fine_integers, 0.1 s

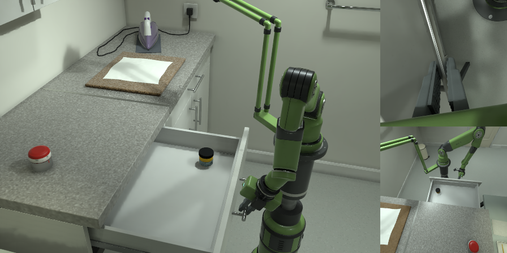R 242 37 20, 18 -40 -90, -64 64 -42, 12. Camera 784 638 844, -42 -73 -54, -87 50 0
24223,3715,1989,-11156,28258,-6990,1167

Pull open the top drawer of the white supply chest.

24140,3897,1896,-11161,28279,-6863,0
